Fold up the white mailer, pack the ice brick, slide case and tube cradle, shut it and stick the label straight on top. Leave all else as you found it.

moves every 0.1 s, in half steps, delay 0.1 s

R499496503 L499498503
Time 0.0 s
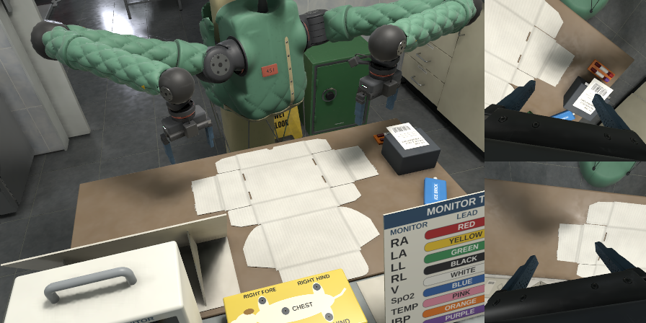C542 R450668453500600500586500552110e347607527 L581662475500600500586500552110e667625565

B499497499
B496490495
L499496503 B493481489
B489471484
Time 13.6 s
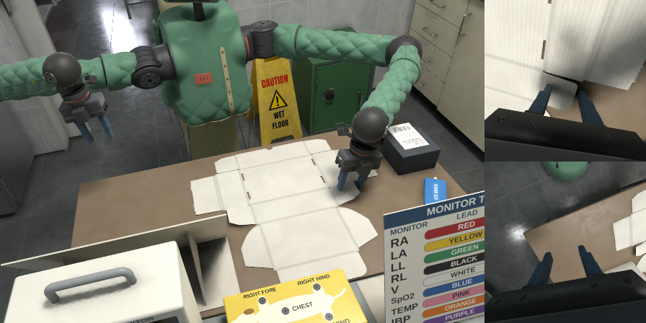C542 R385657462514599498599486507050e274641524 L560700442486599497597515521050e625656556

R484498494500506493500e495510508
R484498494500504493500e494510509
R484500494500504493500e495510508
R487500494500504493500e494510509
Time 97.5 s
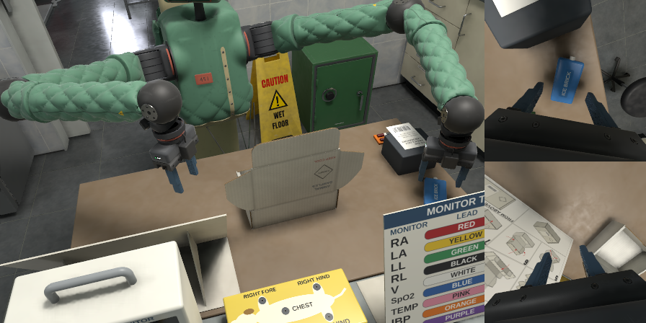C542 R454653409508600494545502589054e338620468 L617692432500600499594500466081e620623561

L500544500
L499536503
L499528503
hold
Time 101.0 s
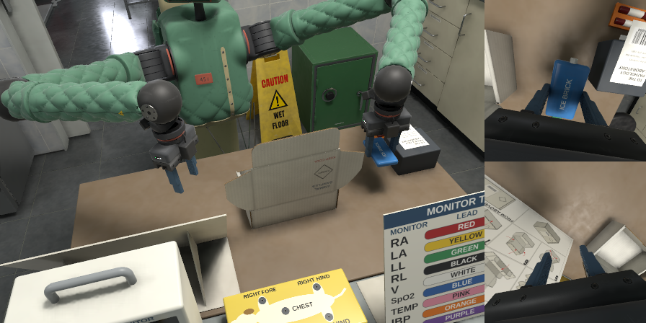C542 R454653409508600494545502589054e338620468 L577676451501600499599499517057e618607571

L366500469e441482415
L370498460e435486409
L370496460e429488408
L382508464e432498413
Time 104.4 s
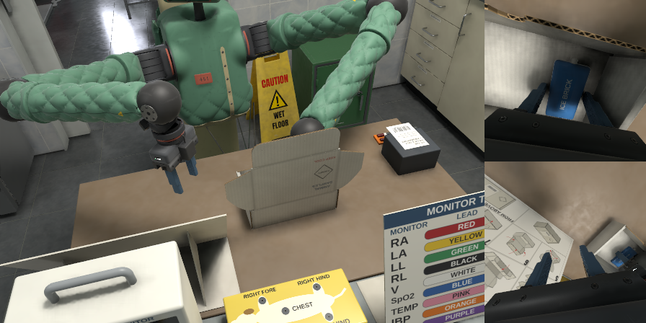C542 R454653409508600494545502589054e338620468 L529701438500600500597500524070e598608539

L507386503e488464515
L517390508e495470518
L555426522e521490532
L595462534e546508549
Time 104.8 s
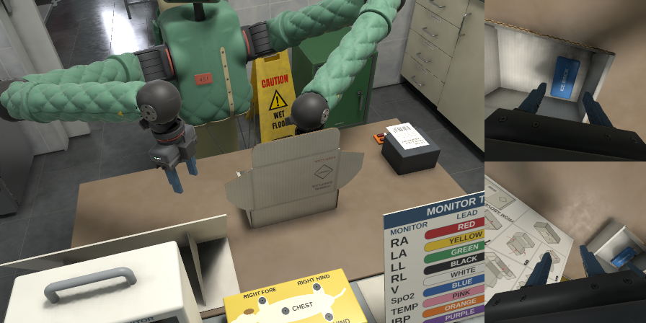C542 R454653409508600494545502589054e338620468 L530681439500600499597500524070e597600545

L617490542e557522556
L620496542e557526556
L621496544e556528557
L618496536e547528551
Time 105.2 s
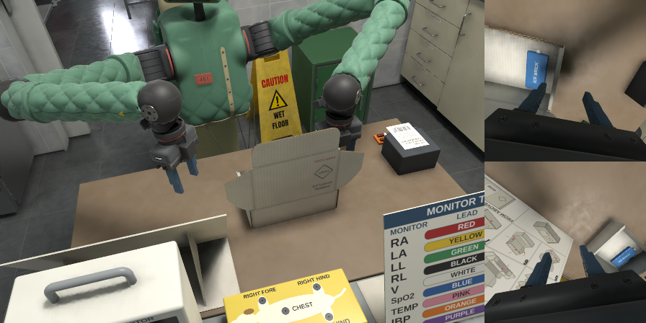C542 R454653409508600494545502589054e338620468 L552677446499600499597501524070e609602559

L611498503e526530519
L598498463e504528481
L574500422e478526436
L549498395e457524404
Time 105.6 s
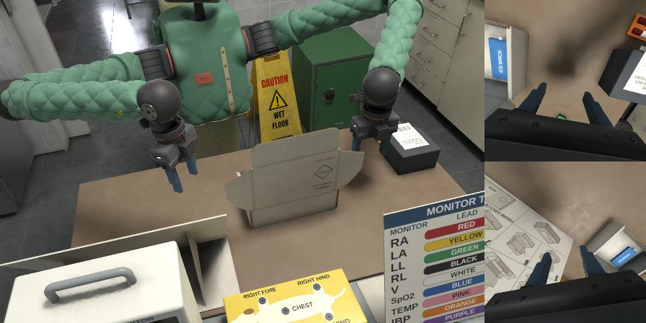C542 R454652409508600494545502589054e338620468 L575677447499600499597501524070e616607567

L532500380501508497500e444532386
L524500378499520498500e436538382
L518504379499536498500e429548382
L515510383499548498500e421556377
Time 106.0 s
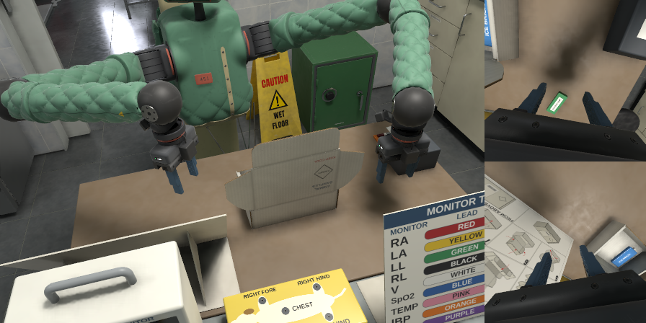C542 R454653408508600494545502589054e338620468 L585677421499600500599501515070e604613544

L510532404497546499500e432564394
L506548435497536499500e451562420
L503536467
hold
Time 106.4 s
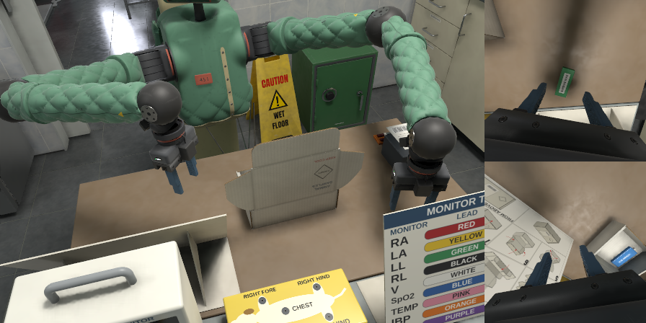C542 R454653408508600495545501590054e338620468 L588685403499600501599501486070e596622530

L499496503497502499500
L499496503
hold
hold
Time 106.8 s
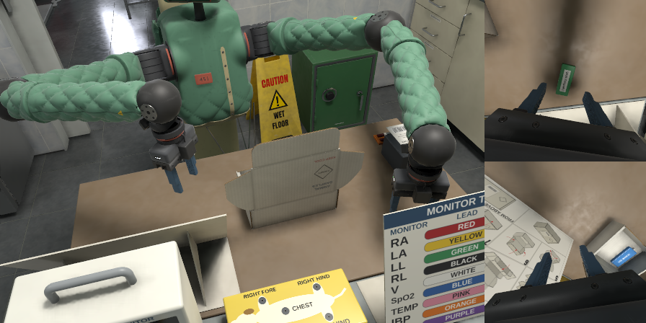C542 R454652409508600494545502589054e338620468 L587685402500600500599500484070e596622530

R501498502
L501512502500500500487
L501540502
L500560500502500499500
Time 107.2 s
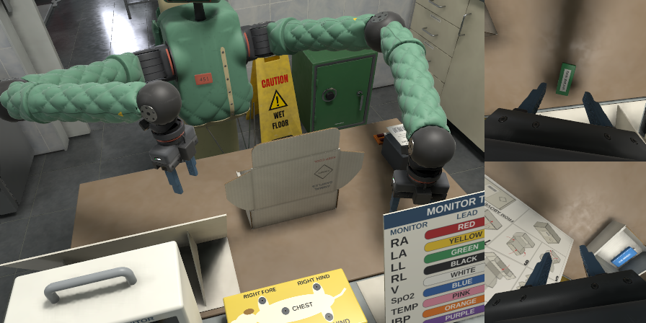C542 R454653409508600494545502589054e338620468 L587686402500600500599500484070e596622530

L500556500e488540477
L499548503e488534477
L499538503e490532480
L500528504
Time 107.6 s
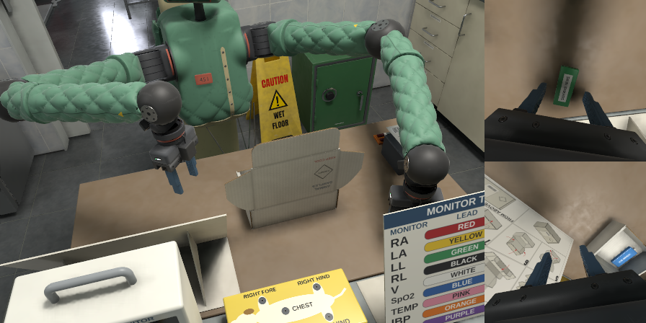C542 R454653408508600494545502589054e338620468 L587699401500600501599500484057e596628528

L502512503
hold
hold
hold
hold
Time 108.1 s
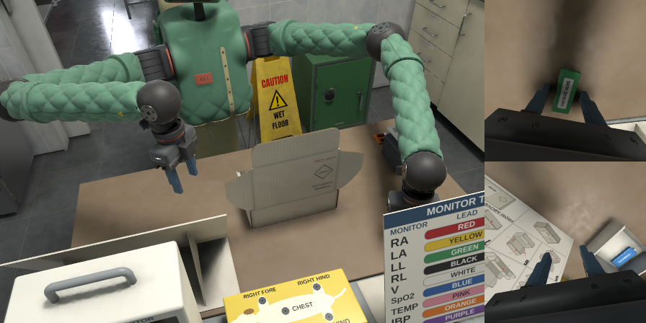C542 R454653409508600494545502589054e338620468 L587702401500600500599500484057e597629528

L499498503500500500467
hold
hold
L502496503
hold
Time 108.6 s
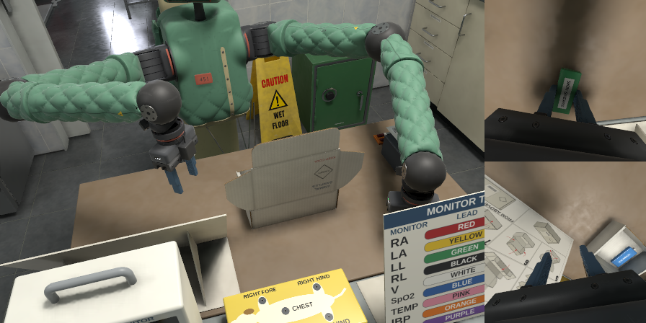C542 R454653409508600494545502589054e338620468 L587703401500600501599500484033e597629528

hold
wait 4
L499474503
L499434503
L500402507498498501500e480474491
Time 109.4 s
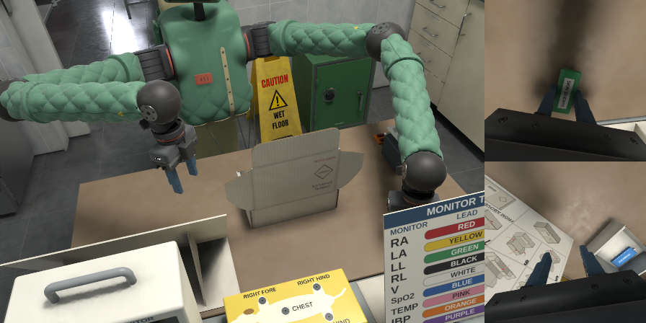C542 R454653409508600494545502589054e338620468 L587701401500600501599500484033e597629528

L500396514500494500500e479466497
L496408538500482500500e498462515
L491434575500462500500e527460547
L490460606500452500500e549462573
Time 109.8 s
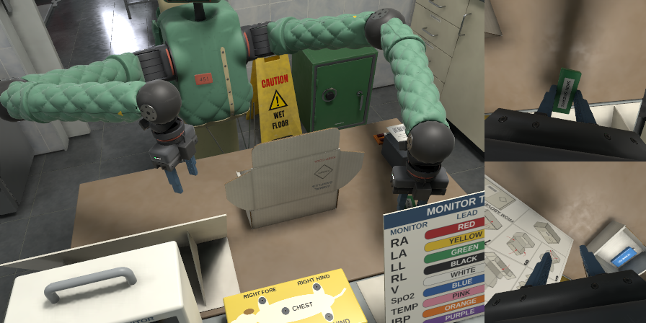C542 R454653409508600494545502589054e338620468 L586682405500600500600500490033e597619532

L484480624500454500500e557470585
L476494625501468502500e552480581
L470498628501482502500e549484580
L459498621501492502500e541490571
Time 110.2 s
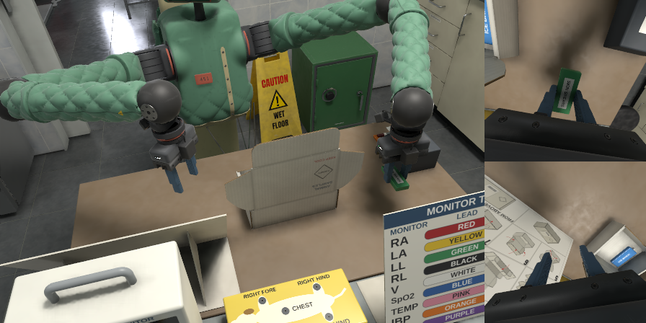C542 R454653409508600494545502589054e338620468 L582677431501600499598499522033e612608558

L444498612e531492559
L419500581e508490523
L395498529e477488472
L379500489e452486433
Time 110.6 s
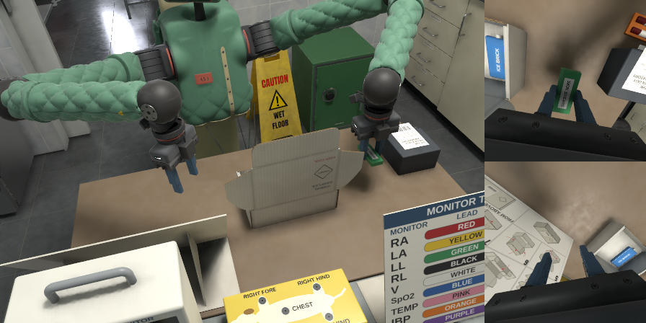C542 R454652409508600494545502589054e338620468 L571676450500600499597500524033e616605568

L374500469e442488416
L376498466e435488413
L379496466e431490414
L377496464e428494413
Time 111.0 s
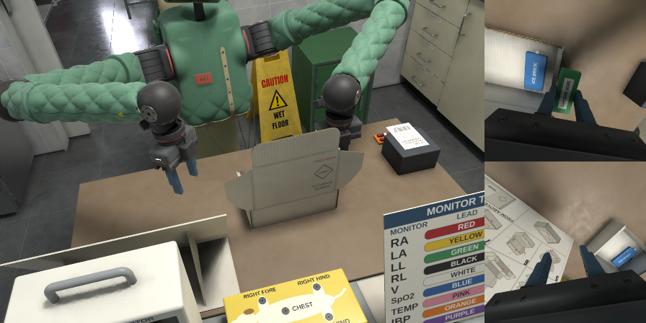C542 R454653408508600495545501589054e338620468 L546677445501600500597499524033e606601555

L380496465e426498414
L394508468e430506421
L412528473e440518429
L444530483e459522448
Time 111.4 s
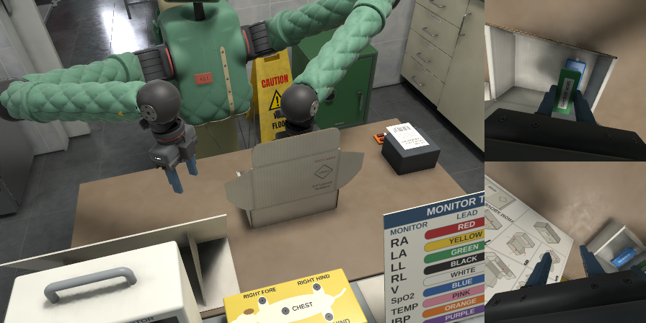C542 R454653409508600494545502590054e338620468 L521678437501600500597499524033e591598540

L476514496
hold
L502496503
hold
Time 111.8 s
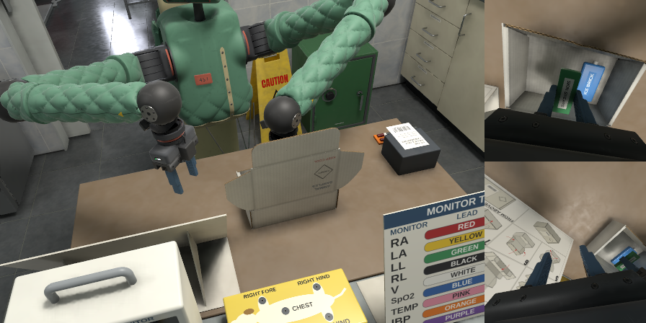C542 R454653409508600494545502589054e338620468 L513682435500600500597500524033e587599535

L500518500
L501554502
L502576503e499542469
L502570503e499538472
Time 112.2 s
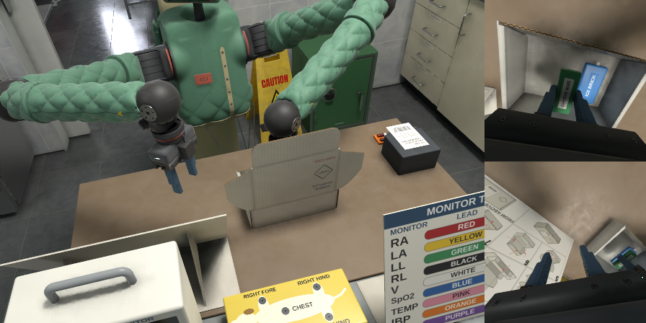C542 R454653409508600494545502589054e338620468 L513687435500600500597500524033e587601534

L499554503e497532476
L500542504e498532478
L499526503e497528481
Le495520484
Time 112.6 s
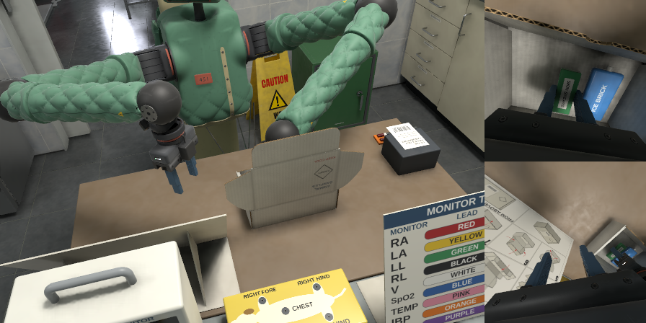C542 R454653409508600494545502589054e338620468 L513700435500600500597500524033e587606531

L501500502
hold
hold
L502498503500500500513
hold
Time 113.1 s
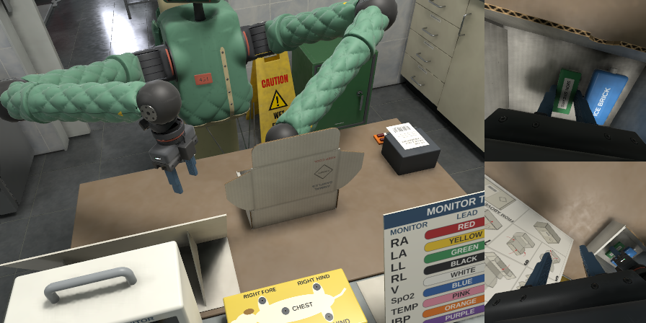C542 R454653409508600494545502589054e338620468 L513702435500600500597500524033e587607530

hold
L501496502
L501470502
L501424502e493482504
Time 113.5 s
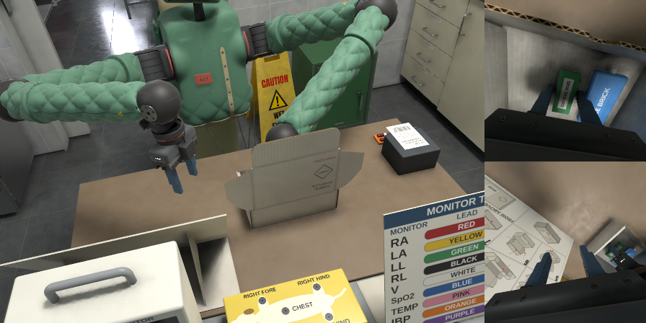C542 R454653409508600494545502589054e338620468 L513702435500600500597500524046e587607531

L503390505e494466516
L512382511e497464521
L537410528501502502500e519478533
L573448551e551496553
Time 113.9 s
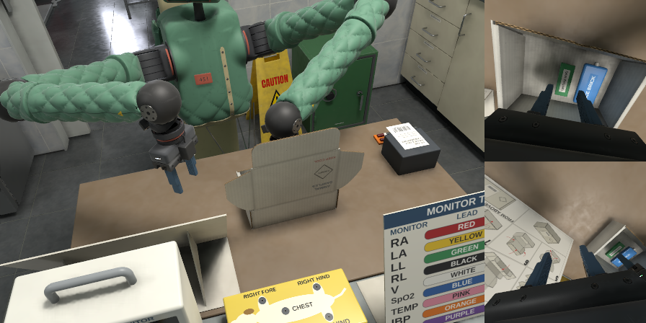C542 R454653409508600494545502589054e338620468 L514683435500600500597500524046e587599536

L604482569500502500500e573510570
L612496575500502500500e577518576
L608498576500502500500e573520577
L605500575500502500500e570524579
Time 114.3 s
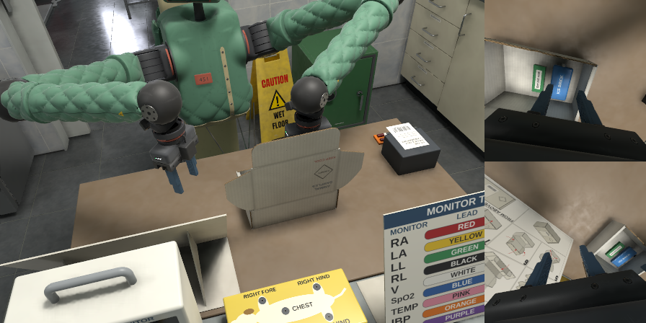C542 R454653409508600494545502589054e338620468 L533677448500600500598500522046e602598552

L606500577502502499500e567528583
L606498577502502499500e563532583
L611500576502502499500e561534587
L608500576500502500500e556536588
